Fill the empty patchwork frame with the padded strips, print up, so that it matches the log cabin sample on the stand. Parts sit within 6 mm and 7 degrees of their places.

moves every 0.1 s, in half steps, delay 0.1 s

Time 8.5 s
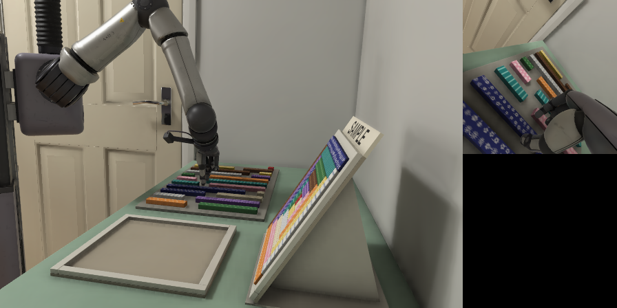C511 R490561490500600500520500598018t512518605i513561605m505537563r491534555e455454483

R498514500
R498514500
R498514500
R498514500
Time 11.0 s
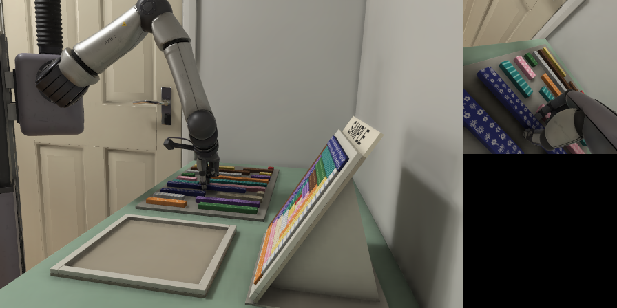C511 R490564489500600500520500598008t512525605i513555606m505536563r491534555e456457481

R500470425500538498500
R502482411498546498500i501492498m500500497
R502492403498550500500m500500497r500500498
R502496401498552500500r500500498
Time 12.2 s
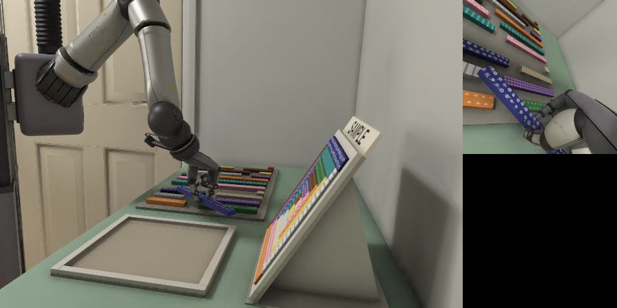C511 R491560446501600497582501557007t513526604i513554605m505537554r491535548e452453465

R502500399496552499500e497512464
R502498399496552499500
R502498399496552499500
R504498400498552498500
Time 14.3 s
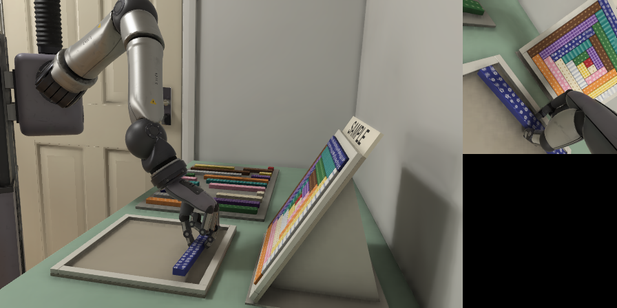C511 R493565399499600493598500480007t513526604i513554605m505538553r491536547e454465449

R498510502510500499500
R498510500510500499500t501506499i501494499
R500506500507500495500t500502500i500498500
R498502502503500492500t500499500i500501500
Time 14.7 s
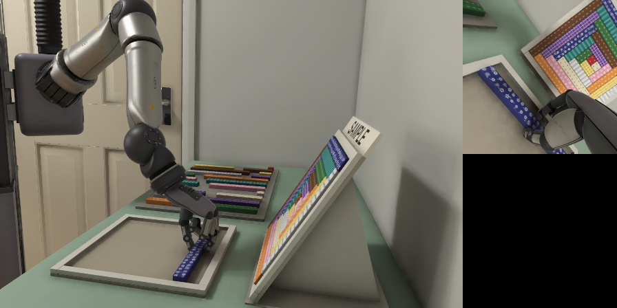C511 R493567400500600498598500480007t513526605i513554605m505538553r491536547e453466447

R497498505500500484500t500498500i500502500
R495494505497500476500t500497500i500503500
R498492502494500471500t500495500i500504500e485498478
R504490499494500471500t501492500i500505500m500499504r500499504
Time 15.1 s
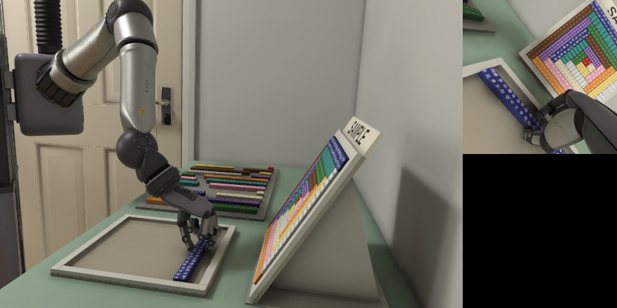C511 R493567400509600498598491480011t512524605i513557605m505538553r491536547e452466445

R520494495495500478500t500494500i500503500m500498506
R531496494t500497500m500499506r500499505
R538498495m500500505r500499504
R532498496m500501504r500499504
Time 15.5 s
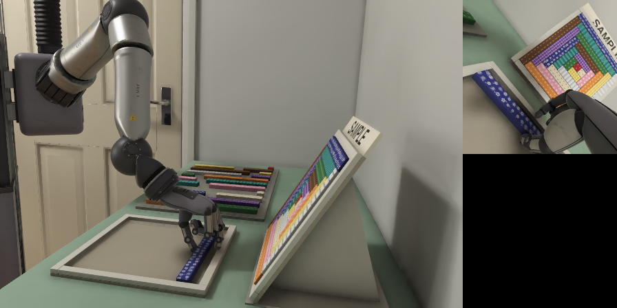C511 R497566399520598496596479480019t513517605i513561605m505536559r492535552e451467442

R522500497m500500502
R512500498m500500501
Rm500500501
hold
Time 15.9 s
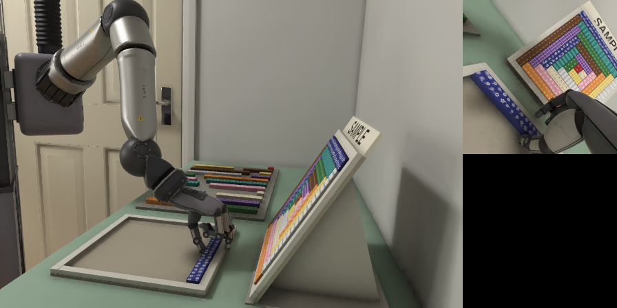C511 R500566398520598496596479480020t513516605i513561605m505536562r492534555e451468441

hold
R494500503t500502500
R486498504
R486490504t500503500
R489476508
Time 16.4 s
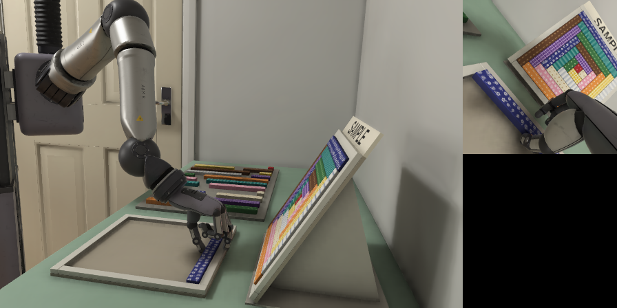C511 R499566398520598495596479480018t513518605i513561605m505536562r492534555e451468441

R496464529498492500500t500500499
R498460557498484502500t500499500
R498468589499472504500
R498480615499464504500
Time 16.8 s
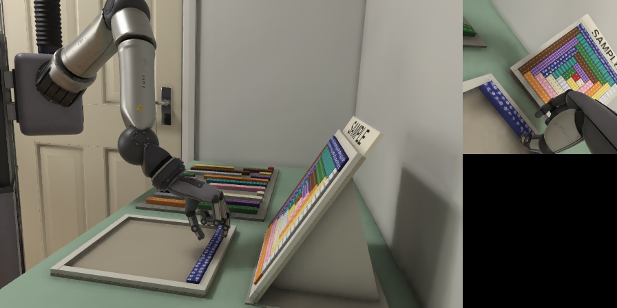C511 R498561404520598496597480485018t513518604i513561605m505536562r492534555e451464445

R498490632497460505500
R499494639497458505500
R498498642497456506500
R498498644497456506500e501474550
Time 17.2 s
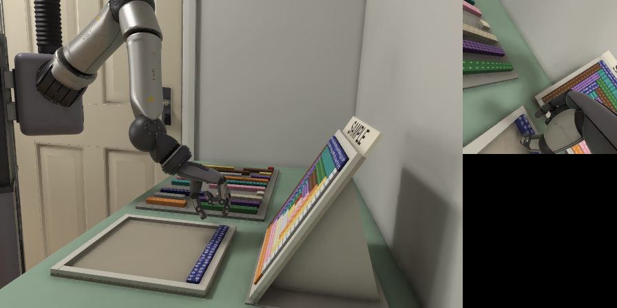C511 R498559424518598498598482507018t513518605i513561605m505536562r492534555e451458454

R498498644497456506500
R498498642497456506500
R498498642497456506500
R498498642499456506500
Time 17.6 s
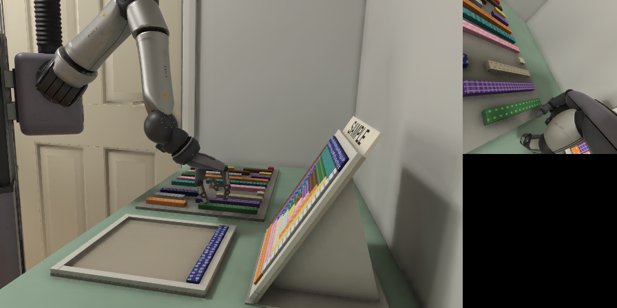C511 R498559445515599500595486529018t513518605i513561605m505536562r492534555e452454463

R498498642499456504500
R498498642499456504500
R498498642497458505500
R498498642497456506500
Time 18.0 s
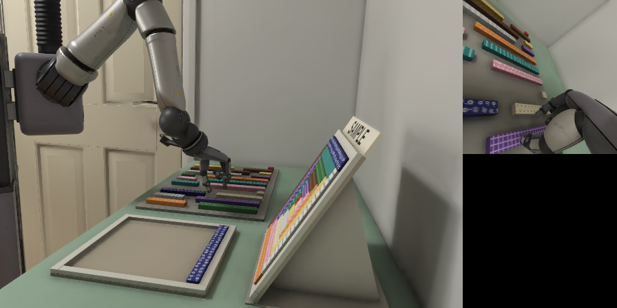C511 R498559471512599502584489554018t513518605i513561605m505536562r492534555e452451473

R498498642497456506500
R498498642497456506500
R498498642497456505500
R498498644497458505500
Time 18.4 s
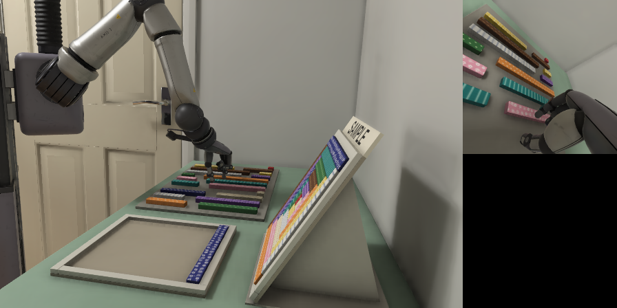C511 R498559494507600502568494573018t513518605i513561605m505536562r492534555e452450483

R498498644499458504500
R498498642499458504500
R498498642499456504500
R497498640497458506500
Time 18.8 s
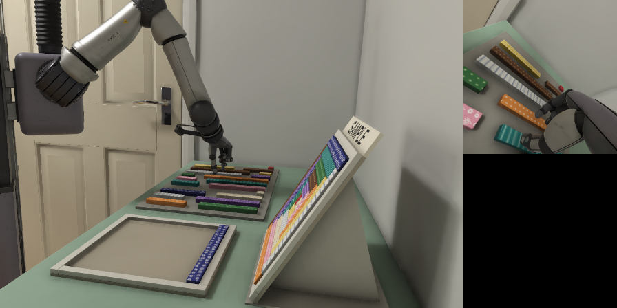C511 R498560517504600502549497587018t513518605i513561605m505536562r492534555e451452493

R496500632497460506500
R496502618497464505500
R497506591498472502500
R497508563500480502500
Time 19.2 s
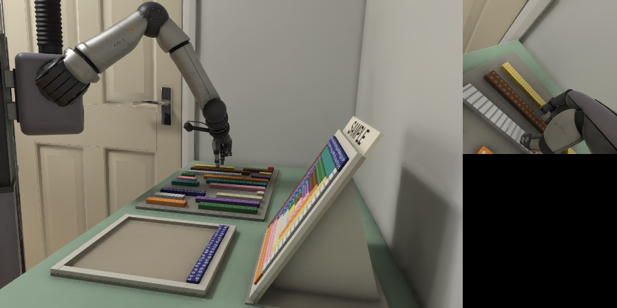C511 R498560538501600500528500596018t513518605i513561605m505536562r492534555e451456504

R499506536
hold
hold
hold
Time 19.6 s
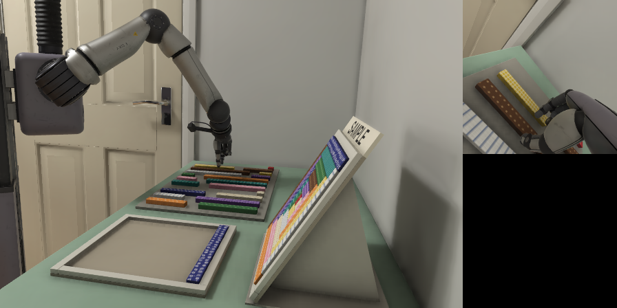C511 R498561544500600500522500598018t513518605i513561605m505536562r492534555e451460509

hold
R496514501
R494526503
R494532503
R496526503t500505500i500495500
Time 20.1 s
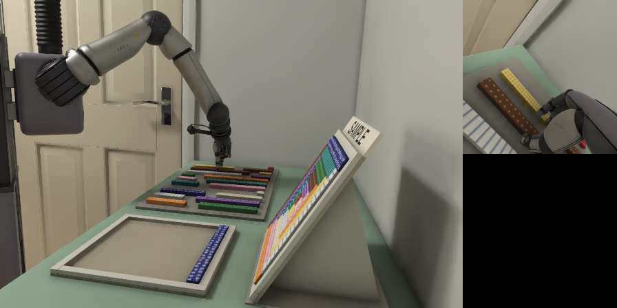C511 R498564544500600500522500598018t513518605i513561605m505536562r492534555e452461509

R498518500t500506500
R500510500i500494500
Rt500505500i500494500
R498502500t500504500i501494500
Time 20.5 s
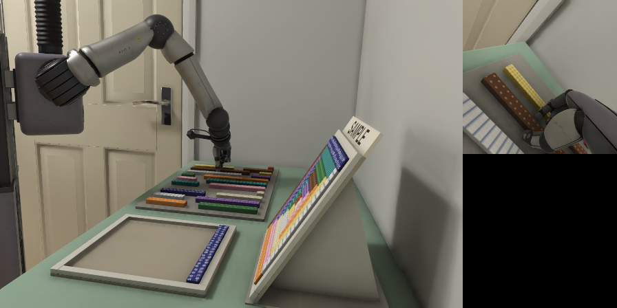C511 R498567545500600500522500598010t513523605i513555606m505536562r492534555e454463509

Rt500505500
R498498500t500504499i501495499
R498484500t500508497i501491497m500500498r500500498
R497470494t501508497m500500497
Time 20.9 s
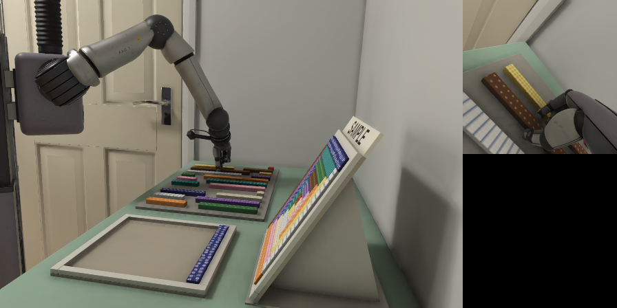C511 R498567545500600501522500598008t513525605i513554606m505536562r492534555e454464509

R492458469t501511497i501489497r500500497
R485458435i501490497m500500497
R480470402500500502500r500500498
R477482380m500500497r500500498
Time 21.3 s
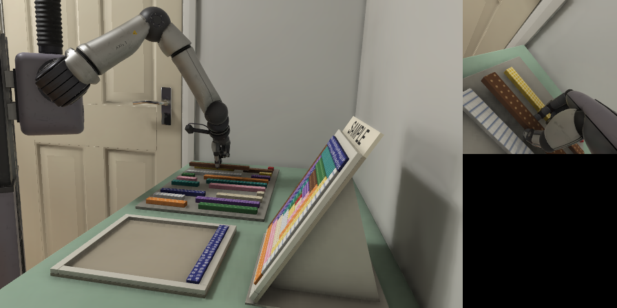C511 R497561538500600500522500598007t513525604i513553606m506537559r492534552e451459507

R473492368e506472424
R471496367499500504500m500500497r500500498e507478422
R471498365e506482424
R471498365m500500498r500501498
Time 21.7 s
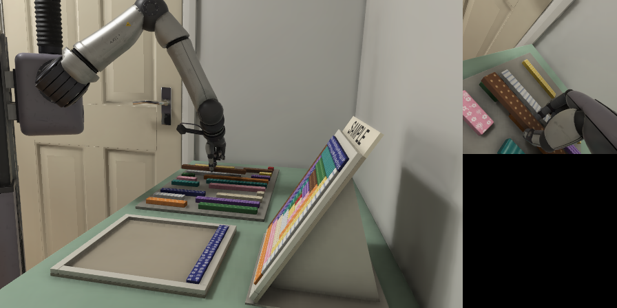C511 R493560517499600501522500598007t513525605i513552606m506537556r492534550e452454496

R471500365501500504500
R471498365m500501498r500501498
R471500365
R473500364
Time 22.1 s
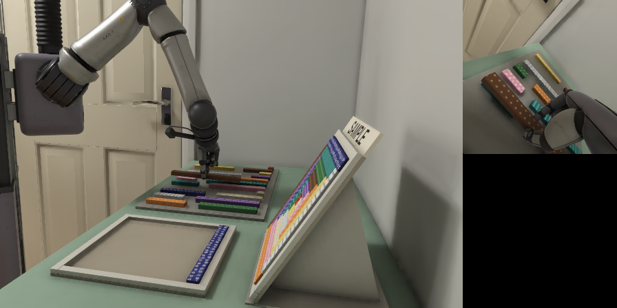C511 R489559497497600501522500598007t513525605i513552606m506537554r492535548e453452484

R473500364499500504500
R473500362e505512435
R473498362
R473498362500498502500
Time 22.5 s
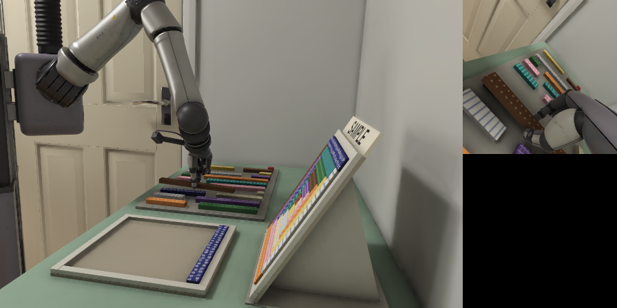C511 R485560475496600501522500598007t513525605i513552606m506538553r492535547e454453474

R471498363501498504500
R471500365
R471500365499500504500e502534431
R473500366
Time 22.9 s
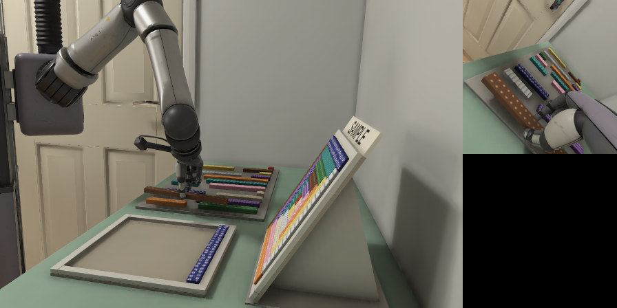C511 R480559449495600502521499598007t513525605i513552606m506538553r492535547e454457463

R474502374
R476504388498500502500
R482508414
R488510441
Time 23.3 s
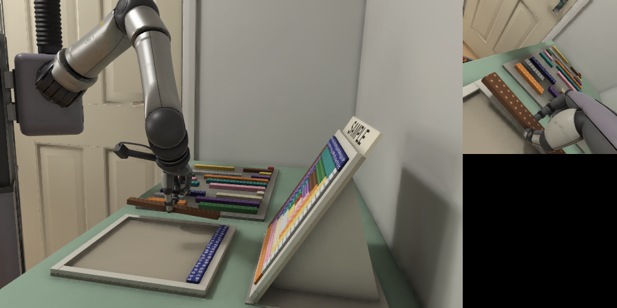C511 R476560429493600502521500598007t513525605i513552606m506538553r492535547e454463452

R491508467
hold
hold
hold
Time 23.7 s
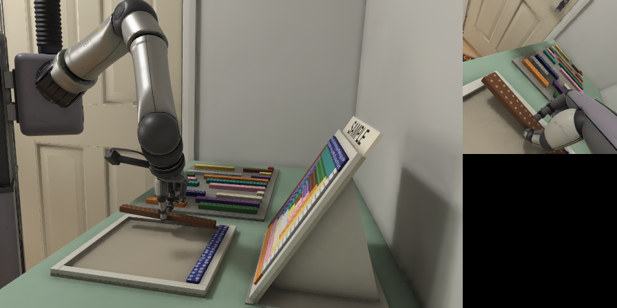C511 R475561423493600501521500598007t513525605i513552606m506538553r492535547e454467447

hold
R498510502
R496520501
R500524500
R504520499
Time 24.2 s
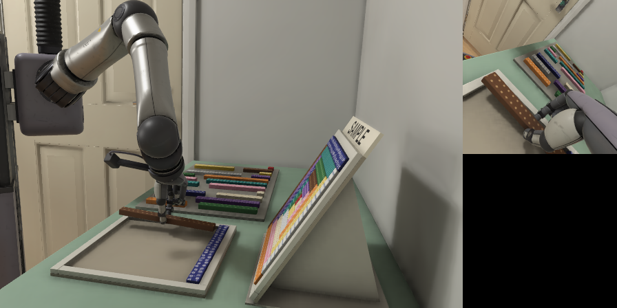C511 R474563423493600501521500598007t513525605i513552606m506538553r492535547e454468447

R504514499499500496500
R502512502499500492500
R498510502499500490500
R498510502498500488500t501508498i501492498r500501500e490496485
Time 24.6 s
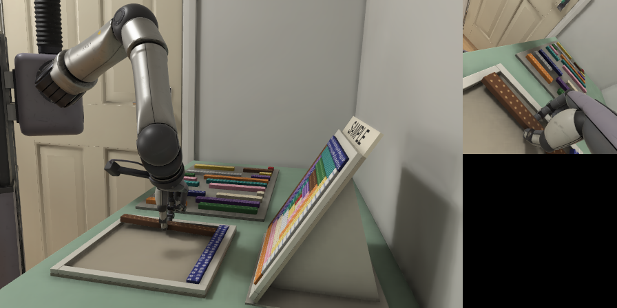C511 R475566423495600501521500598007t513525605i513552606m506538553r492535547e455470445

R498508502501500490500t500503499i500497499
R500504500505500493500t500499500i500501500r500499500
R500498498516500496500t500498500i500502500r500499500
R500492498523500495500t500497500i500503500
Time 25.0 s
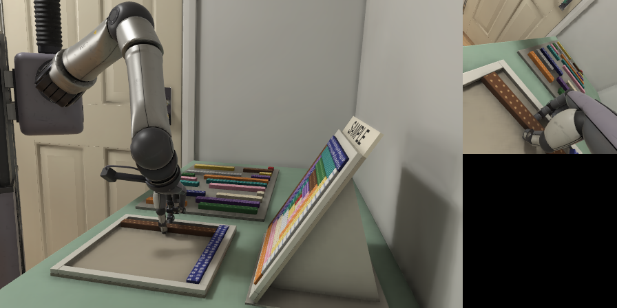C511 R475567423500600502521498598009t513524605i513554606m506538553r492535547e453469443

R500492500529500494500t500496500i500504500
R499492506527500494500t500494500i500507500m500498503r500499504
R501494520520500495500t500496500m500499506
R505496534i500503500m500499506r500500506
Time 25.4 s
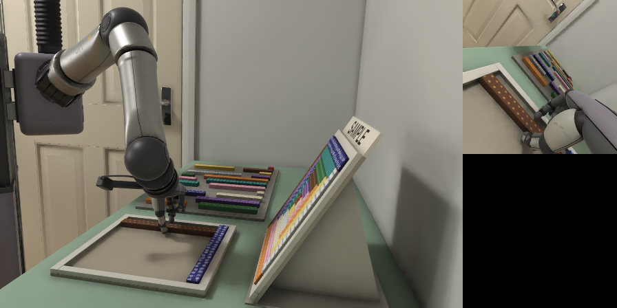C511 R475566423503598517521482596017t513519605i513560606m506536555r492534549e451473438

R505496538m500500505r500500505
R505498534502500500500m499500504
R503500522
R502502514r500500501
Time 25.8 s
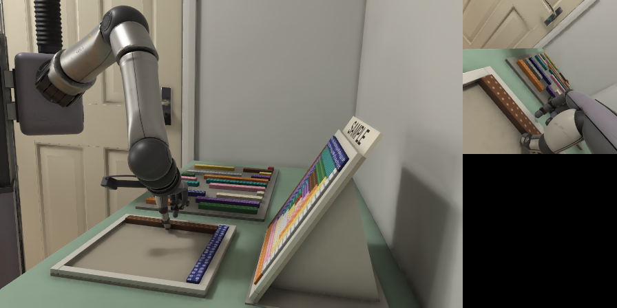C511 R476566429504598520521479596019t513517605i513561606m505536561r492534555e451472439

hold
hold
hold
hold
R497500494t499502500
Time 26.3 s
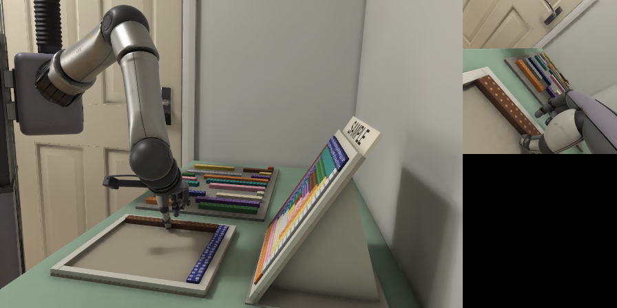C511 R477566430504598520521479596020t513516605i513561606m505536562r492534555e452472439

R496498488
R496488486
R499476496
R507466521498500500500e497470519
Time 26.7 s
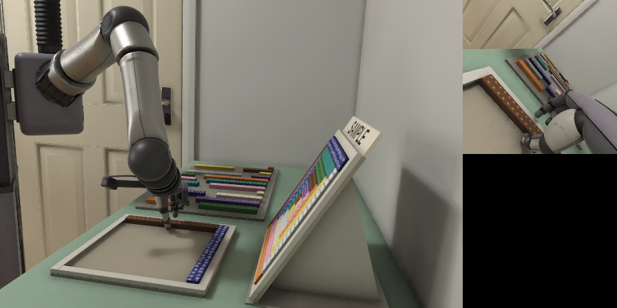C511 R476566428504598520521479596018t512518605i513561606m505536562r492534555e451472439

R517462550496500501500
R530468585494500501500
R540478610494500501500
R544488625492500503500
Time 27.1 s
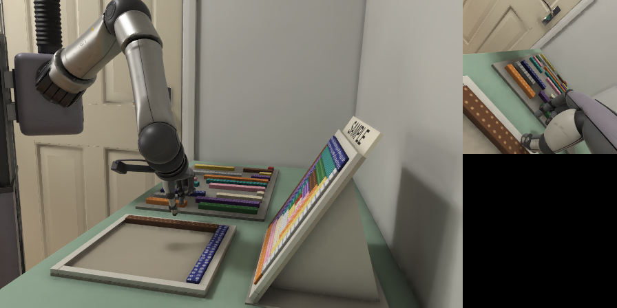C511 R480560436504598518521481596018t512518605i513561606m505536562r492534555e452466444

R547494631492500503500e511466567
R547498633492500501500
R547498633492500501500
R545498633492500501500t501499500
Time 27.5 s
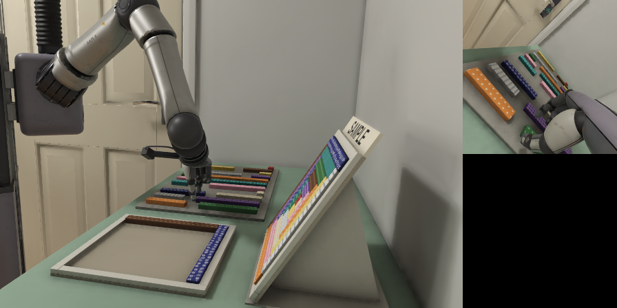C511 R488560457503599514521486597018t512518605i513561606m505536562r492534555e454460455

R547498633492500501500
R547498633492500501500
R547498633492500501500e510496573
R547498633492500501500
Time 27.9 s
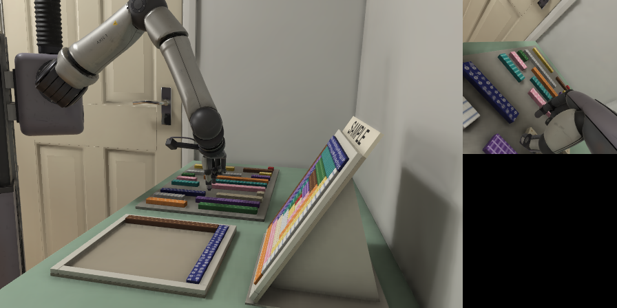C511 R496560479501600509521491597019t513517605i513561606m505536562r492534555e456457468

R547498633492500501500
R545498633492500501500
R545498633492500499500
R542500623492500499500
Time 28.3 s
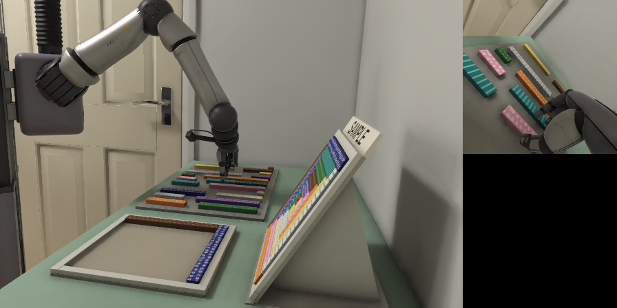C511 R504560500500600504521496598019t513517605i513561606m505536562r492534555e458458482

R538502610
R528506585496502501500
R519508560
R509506535
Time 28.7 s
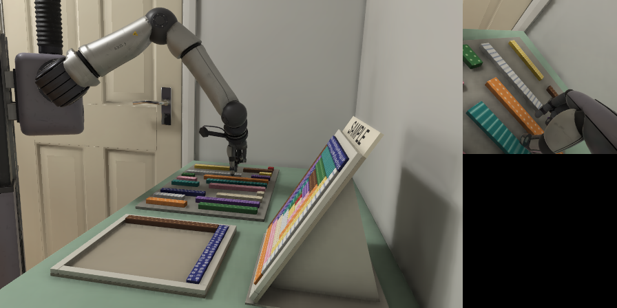C511 R510560517500600501521500598019t513517605i513561606m505536562r492534555e458462494

hold
hold
hold
hold
R498512500
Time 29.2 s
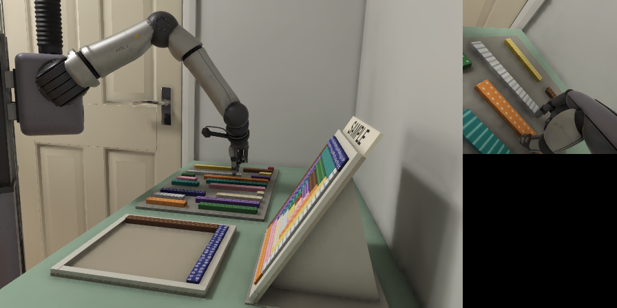C511 R511561520500600500522500598019t513517605i513561606m505536562r492534555e459463497

R500524498
R500530498e513520492
R498526500t500505500i500494500e511516492
R498518500i500493500e507512495
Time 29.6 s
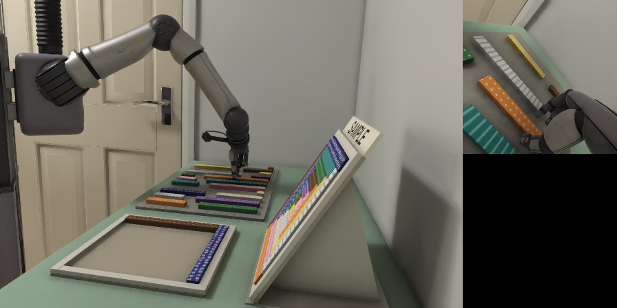C511 R511565520500600500522500598019t513517605i513561606m505536562r492534555e460465497

R498510500t500505500i500493500e506508497
Rt499505500i500493500e502504498
Rt499505500i500493500
R498500500t500505500i501492500
